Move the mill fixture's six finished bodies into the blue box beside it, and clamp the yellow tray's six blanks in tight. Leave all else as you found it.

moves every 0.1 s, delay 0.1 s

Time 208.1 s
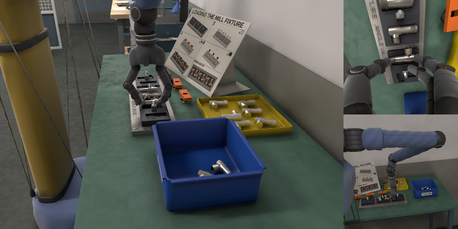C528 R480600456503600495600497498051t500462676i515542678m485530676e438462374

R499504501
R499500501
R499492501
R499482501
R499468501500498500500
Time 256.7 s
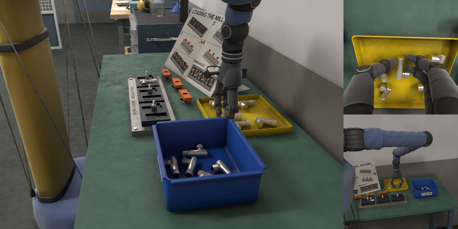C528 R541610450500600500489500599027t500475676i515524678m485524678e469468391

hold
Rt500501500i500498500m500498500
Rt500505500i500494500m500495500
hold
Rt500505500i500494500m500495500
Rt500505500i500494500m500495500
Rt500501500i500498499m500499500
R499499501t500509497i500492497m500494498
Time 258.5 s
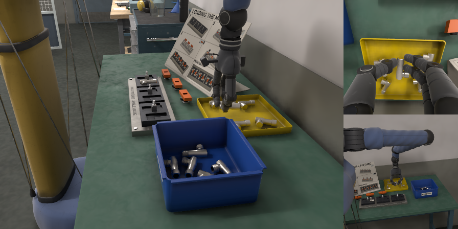C528 R539600453500600500489500599013t500481676i515517678m485517678e467465389

R464483535500499502500e501496500
R462482537500499503500
R461482537500499503500
R462482537500499503500
R462482537500499503500
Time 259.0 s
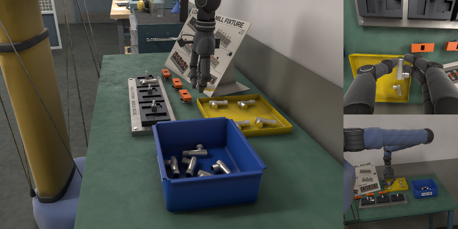C528 R520592471496600499488500599013t500481676i515517678m485517678e468463390

R461483538500500503500e512499509
R460487538500500503500e518493513
R460491538500499503500e523490517
R460496539500499503500e524496519
R460500539500499503500e529494525
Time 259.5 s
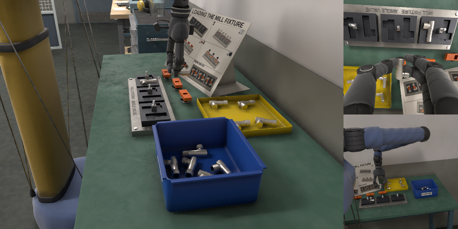C528 R500586490493600499486500599013t500481676i515517678m485517678e476461395

R459502539499499503500e531499527
R460501539500499503500e527507528
R459502538500499503500e524515528
R461502537500499503500e524516530
R463503535500499503500e523517531
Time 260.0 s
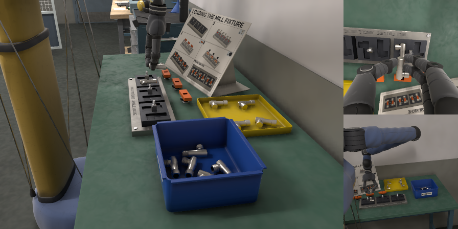C528 R479587510488599498485501599013t500481676i515517678m485517678e492463411

R468504531e519517529
R480509519500500501500e509515516
R491512508
R496511502
R499506500
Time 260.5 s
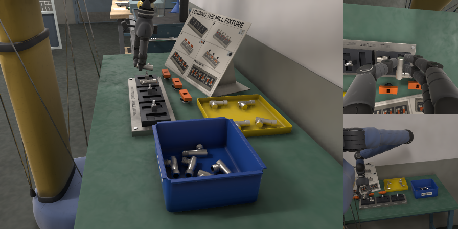C528 R468592521486599497484501599013t500481676i515517678m485517678e502471425

hold
hold
R499498502
hold
hold
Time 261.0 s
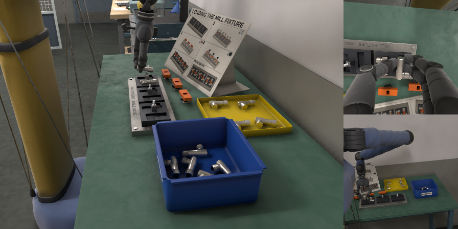C528 R468594521486599497484500599013t500481676i515517678m485517678e501473425

hold
R499500501
R499502502501499500500
R499503502502499500500
R499503501502499499500
R499503501501499499500
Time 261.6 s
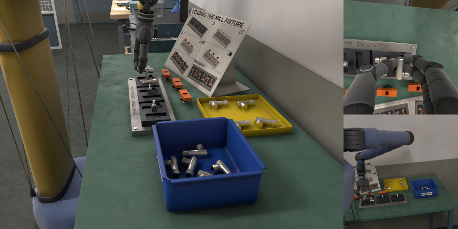C528 R468595521485599499483499599013t500481676i515517678m485517678e500474424

R499503501
R499503502
R499503502
R499503501
R499503501
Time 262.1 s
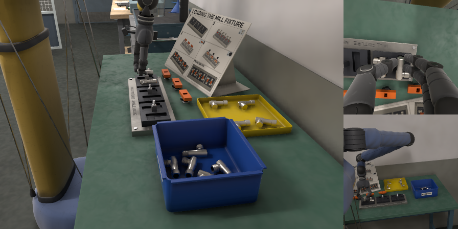C528 R468597521486599499482498598013t500481676i515517678m485517678e499476423

R499503501
R499503501
R499503501
R499503501
R499503501
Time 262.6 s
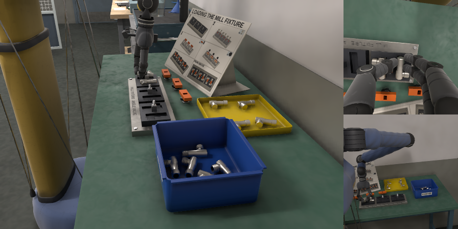C528 R468600521486599499483498598013t500481676i515517678m485517678e499477423

R499503501
R499498501
hold
hold
hold
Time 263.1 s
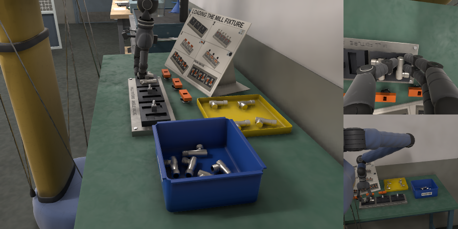C528 R468601521486599500483498598013t500481676i515517678m485517678e498478423

hold
hold
R501498501
R502499501
hold
hold
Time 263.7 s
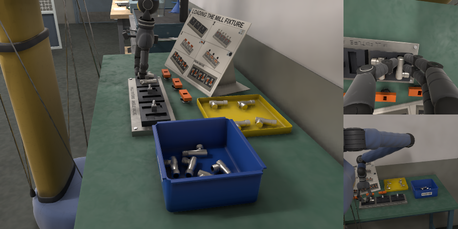C528 R468601521486599500482498598013t500481676i515517678m485517678e499478423

Rt500517493i500486495m500486495
Rt500506498i500495499m500495499
Rt500499500i500501500m500501500
R500498502t500498500i500502500m500502500
R500491502t500497500i500503500m500503500
R500482501t500497500i500504500m500504500
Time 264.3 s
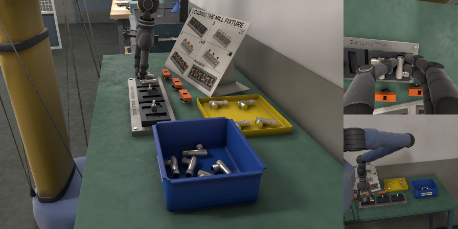C528 R468601521486599500482498598018t500479677i515519678m485519678e499478423

R499475501500499500500t500495500i500504500m500505500
R500473499500496500500t500497500
R510475490500485500500e499475492
R522480480500473499500e496471488
R531488472500466499500
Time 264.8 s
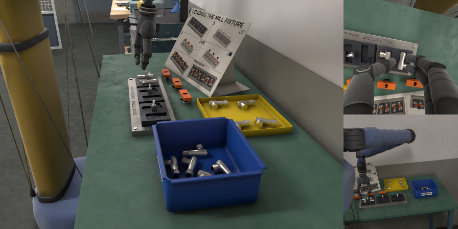C528 R472588518487599498468498595027t500474677i515524678m485524678e500469421

R534495469500463499500
R534499468500462499500
R534499469501463498500
R533499469501463498500e481486477
R533498469501463498500e480486477
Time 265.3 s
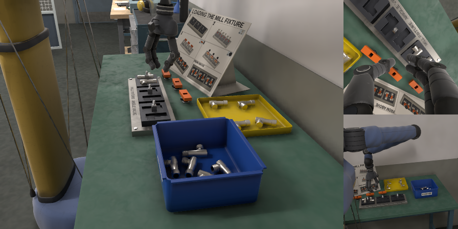C528 R490587501492599493416497554027t500474677i515524678m485524678e493460411

R533498469501463498500e479487478
R532498469501464499500e477490476
R532498470502465499500e476490477
R532499470502465499500e477491479
R532498469501464499500e479492482
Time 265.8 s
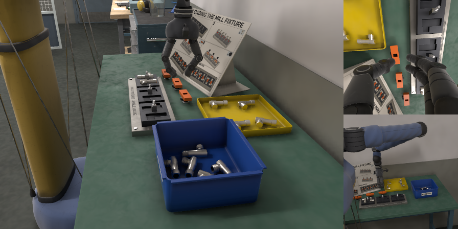C528 R508587484498600492400498491027t500474677i515524678m485524678e483453400

R532498470501464499500e480493483
R533498471502465500500e482492485
R532499470502465500500
R533499470502465500500
R532504469501464500500
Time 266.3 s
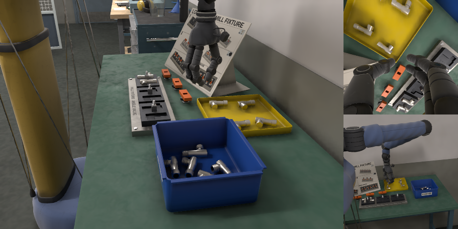C528 R526587467501600496426498433027t500474677i515524678m485524678e474448393

R533507469501464500500e496497497
R533514468501463500500e502498501
R535519469501463500500
R534521469501463501500
R532518470500465500500
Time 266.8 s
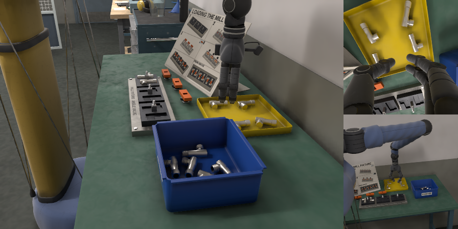C528 R544594450501600499484499401027t500474677i515524678m485524678e474448392

R524516477500473500500
R516511485500481500500
R509505491500489499500
R504502496499494499500e505499505
R500500499499497500500
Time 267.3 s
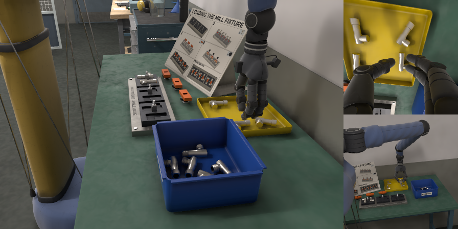C528 R554601440500600500522500402027t500474677i515524678m485524678e479449396

hold
hold
hold
hold
hold
R500500501
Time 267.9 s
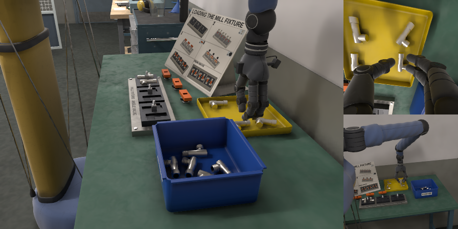C528 R555602440499600499524499403027t500474677i515524678m485524678e480448397

R501502501500499499500
R502503501
R501504501
R499504502
R498504501
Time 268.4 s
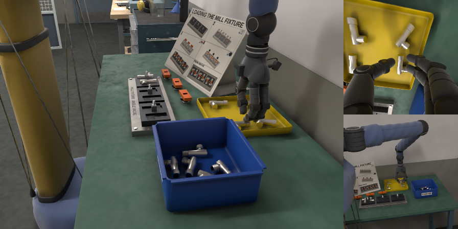C528 R556604440500600499525499403027t500474677i515524678m485524678e481449398

R499503501
R499504501
R499504501
R499504501
R499503501
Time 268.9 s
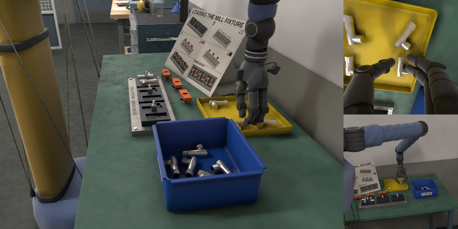C528 R556607440500600499525499403027t500474677i515524678m485524678e481451399

R499504501
R499504501
R499504501
R499504501
R499504501
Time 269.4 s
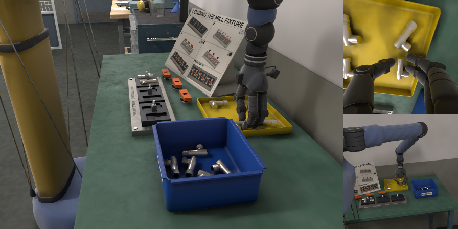C528 R556610440500600499525499403027t500474677i515524678m485524678e482453400

R499503501
R499498501i500501500
hold
hold
hold
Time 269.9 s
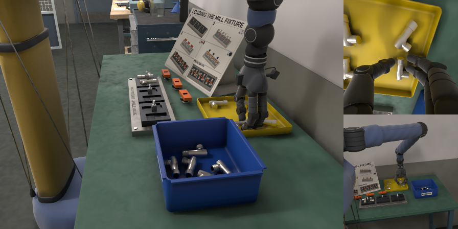C528 R556610440500600499525499403027t500474676i515524678m485524678e482453400

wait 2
Rt500505500i500495500m500495500
hold
Rt500505500i500495500m500495500
Rt500505500i500495500m500495500
Rt500500499i500495500m500495500
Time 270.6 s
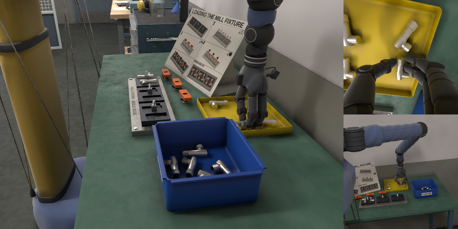C528 R556610440500600499525499403018t500479677i515519678m485519678e482453400

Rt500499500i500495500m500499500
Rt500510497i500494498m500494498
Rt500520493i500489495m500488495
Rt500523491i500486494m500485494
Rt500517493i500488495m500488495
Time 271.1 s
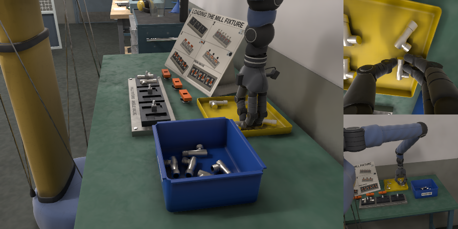C528 R556610440500600499525499403014t500481677i515517678m485517678e482453400

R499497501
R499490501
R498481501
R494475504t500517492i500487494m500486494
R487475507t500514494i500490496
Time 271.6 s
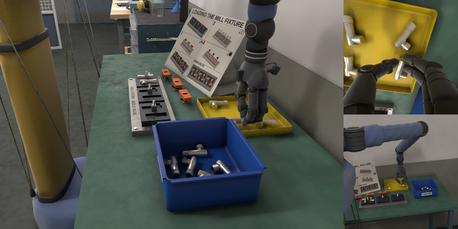C528 R555606440501600499525499403003t500487674i515510676m485515677e481451399

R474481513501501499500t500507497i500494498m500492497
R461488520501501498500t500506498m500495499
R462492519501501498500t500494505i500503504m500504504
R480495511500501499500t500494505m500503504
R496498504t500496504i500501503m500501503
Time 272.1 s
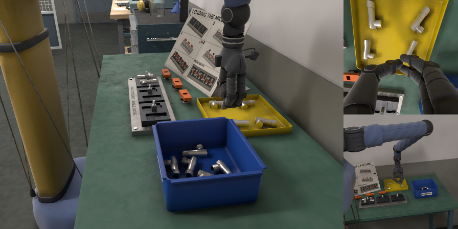C528 R541598447504600500523499403000t500492674i515508676m485508676e471448391

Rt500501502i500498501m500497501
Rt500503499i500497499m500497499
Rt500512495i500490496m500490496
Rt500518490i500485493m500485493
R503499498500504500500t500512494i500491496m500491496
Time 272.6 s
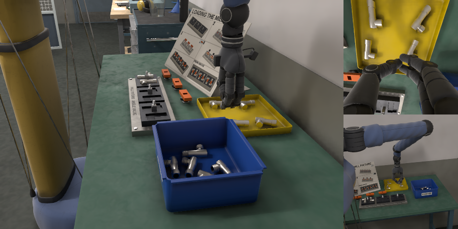C528 R541599448503600500523499403000t500494675i515505677m485505677e471448391

R511501495500509501500t500497499i500505499m500505499
R520503491500515501500t500483502i500514501m500514501
R527505487500519502500t500482502i500519502m500519502
R524505487500518502500t500485502
R518502491500514501500
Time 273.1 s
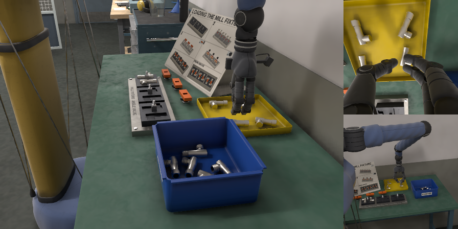C528 R550601443500600500500500400018t500479676i515519678m485519678e475450394

R510500495500509500500
R504499498499505500500
R501499499499502499500
hold
hold
